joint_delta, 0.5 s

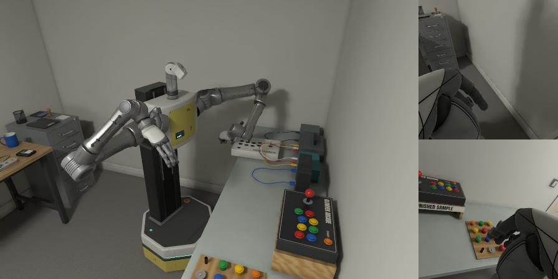R joints 4 84 49 131 -92 101 -121, 379 -382 333, 18 18 -97, 94 -33 12, 104, tips 9 -10 133, 25 112 135, 7 113 135, -11 113 131. L joints 87 67 -125 133 -77 76 87, 211 341 32, -8 49 -87, 99 15 0, 32, tips 14 -21 131, 16 -91 132, 7 -47 80, -11 -43 71. Torso joints 643. Base. Camera 1080 -1024 904, -53 71 -47, 80 60 -1

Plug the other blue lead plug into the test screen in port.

R503509488497499492504500t500500500 L522523494428528535405520t497522500m500500499r500500500 T499 B500500500
